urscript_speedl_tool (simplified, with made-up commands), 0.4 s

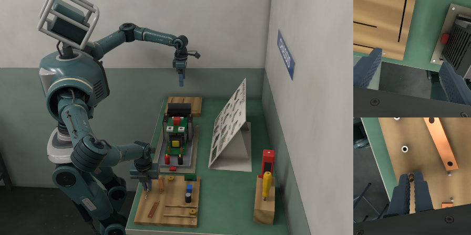R -161 969 1078, 2 99 12, 99 -1 -10, 8. L -4 780 1695, 0 100 0, -11 0 -99, 84. Base. Camera 995, -2 51 86, 100 4 0

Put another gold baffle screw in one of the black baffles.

right: speedl(in_tool([0.112, 0.041, -0.084, 0.00, 0.00, 0.00]), a=5)
right: rq_move(238)
left: speedl(in_tool([0.000, 0.000, 0.000, 0.00, 0.00, 0.00]), a=5)
left: rq_move(60)
set_base([0.000, 0.000, 0.000])
